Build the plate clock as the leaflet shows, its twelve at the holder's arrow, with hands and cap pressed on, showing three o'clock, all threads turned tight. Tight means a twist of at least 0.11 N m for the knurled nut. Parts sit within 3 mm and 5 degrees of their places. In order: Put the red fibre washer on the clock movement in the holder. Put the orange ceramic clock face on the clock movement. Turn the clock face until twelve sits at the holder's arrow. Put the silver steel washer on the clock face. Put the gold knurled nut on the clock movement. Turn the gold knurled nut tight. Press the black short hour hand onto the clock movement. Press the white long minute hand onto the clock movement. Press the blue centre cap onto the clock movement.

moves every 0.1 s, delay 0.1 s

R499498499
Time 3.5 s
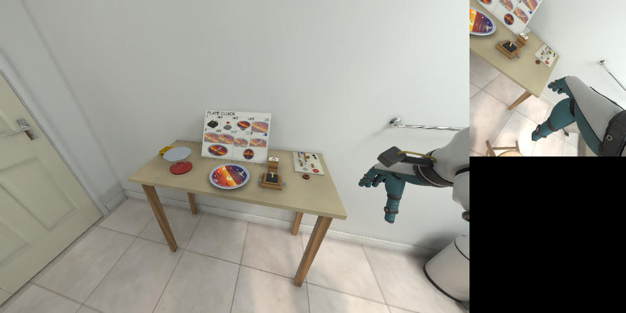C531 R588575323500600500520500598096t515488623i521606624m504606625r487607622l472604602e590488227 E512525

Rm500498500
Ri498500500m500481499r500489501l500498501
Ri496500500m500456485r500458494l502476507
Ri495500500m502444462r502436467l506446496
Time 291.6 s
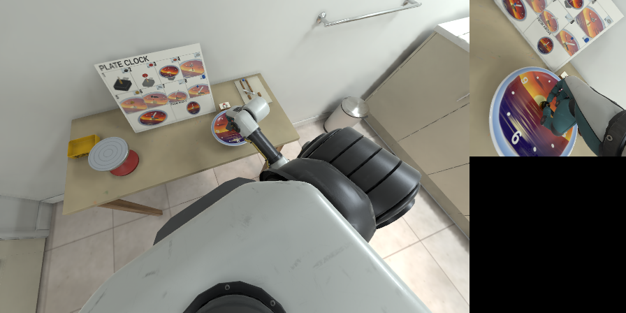C565 R498651362500600501437499578004t517533606i518559607m507545563r490543556l478541551e555625279 E465565

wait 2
R500507498t502509496i502490496
R499504498t501507497i501491497
R499501499i501492497
R499499499t501506497i500493497
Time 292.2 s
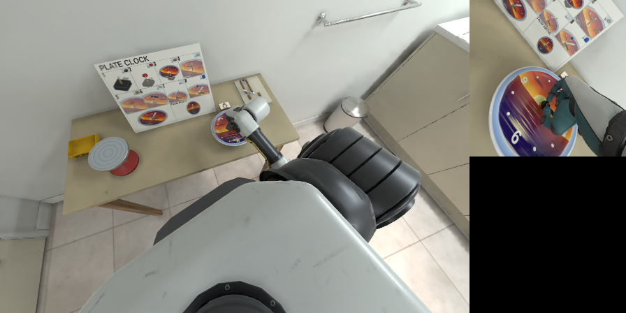C565 R498651362500600501438499578004t517533606i519559608m507545563r490543556l478541551e555625279 E465565

R499498499t501505497
R499497499i501494497
R499496500
hold
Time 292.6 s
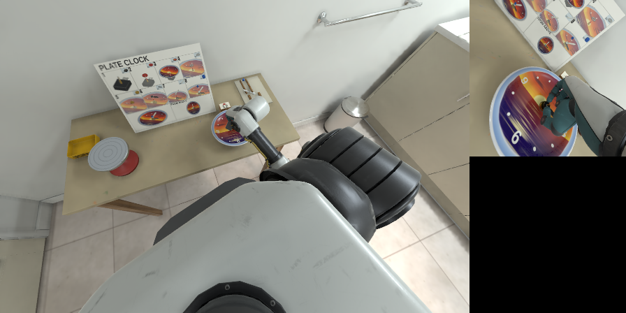C565 R498651362500600500438500578004t517533607i518559608m507545563r490543556l478541551e555624279 E465565

hold
R499499499
hold
hold
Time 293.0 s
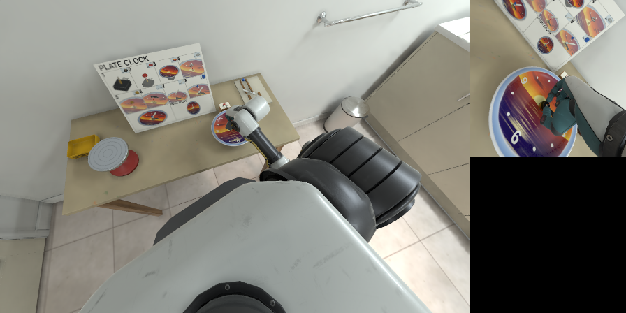C565 R498651362500600500438500578004t517533607i519558608m507545563r490543556l478541551e555625279 E465565

hold
Rt500503498i500496498
Rt500501500i500499500
Rt500498500i500502500
Rt500496500i500504500
Rt500493500i499508500m500500502r500499501l500499501
Rt500496500i499507500m500499505r500500503l501498503
Rm500498507r500498506l501498506
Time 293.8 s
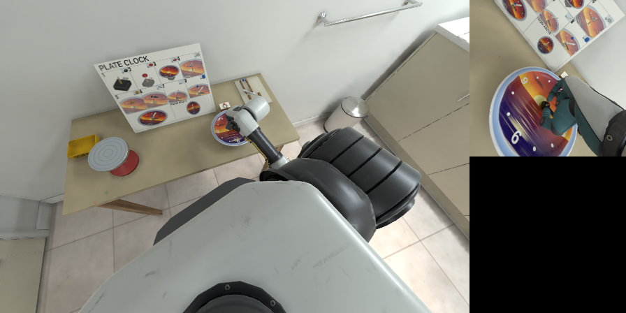C565 R498651362500600500438500578011t517528607i518564608m507545564r490543557l478541551e555625279 E465565

Rm500499508r500499503l500500504
Rr500497504l500500502
Rm500500504r500499505l500500502
R500494500
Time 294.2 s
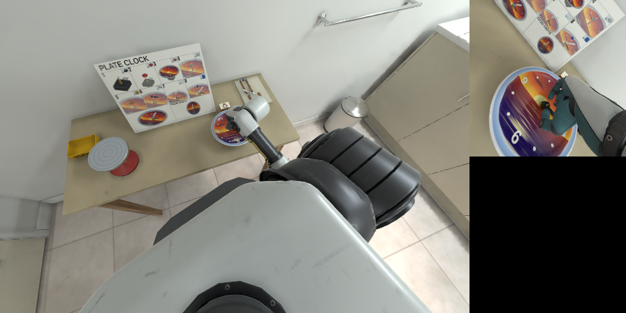C565 R498651362500600500438500578013t517527607i518567608m507543572r490540562l478540556e555625279 E465565

R501482503501502501500r500500502
R505474512504506502500r500500501l500500502
R512478528509513504500
R518485541513519505500
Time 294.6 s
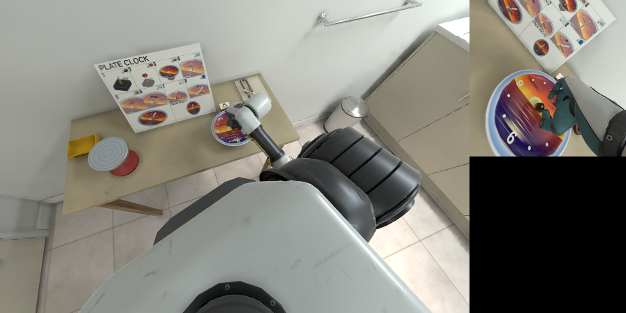C565 R500644365499600503442496581013t517527607i518567608m507543574r490540565l478539558e559623283 E465565

R522490547515523506500l501500501
R522492548515523507500
R522495550512523506500
R522499551506523506500
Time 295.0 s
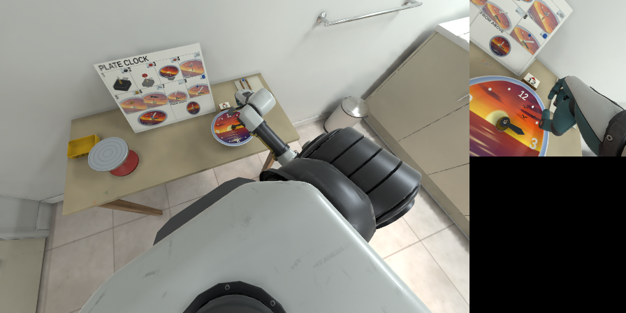C565 R508641384494597523469476592013t517527607i518567608m507543574r490540566l479539560e562620288 E465565

R522506553498524506500
R522512553490523506500
R521517551485522506500
R520518548483520506500
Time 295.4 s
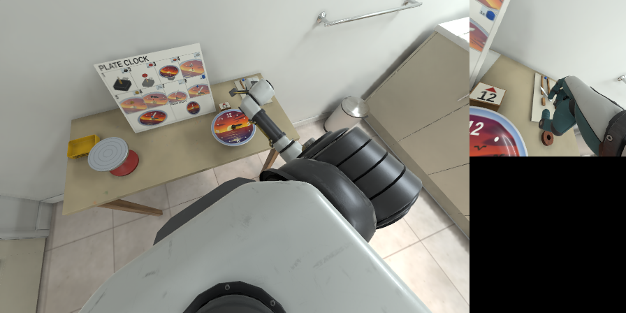C565 R517644405493598519501481598013t517527607i518567608m507543574r490540566l479539560e554617303 E465565

R519518544483519506500
R517515539484517506500
R513512530488513505500
R508508520491509503500
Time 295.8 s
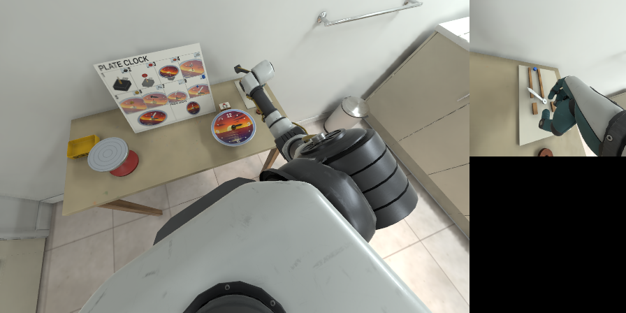C565 R524651421486599499526504597013t517527607i518567608m507543574r490540566l479539560e542608320 E465565

R504503509496505501500
R501499502
hold
hold
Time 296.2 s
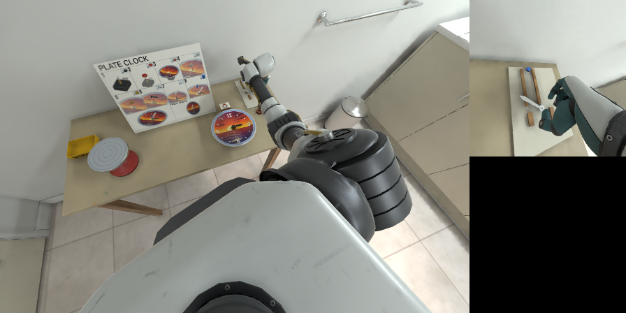C565 R526653425484599495532510594013t517527607i518567608m507543574r490540566l479539560e539605324 E465565

hold
hold
hold
hold
hold
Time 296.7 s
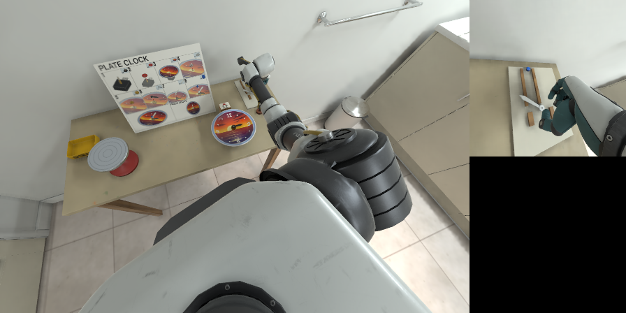C565 R526653425485599495531510594013t517527607i518567608m507543574r490540566l479539560e539605324 E465565

R500497498
R500497497
hold
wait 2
R500508498
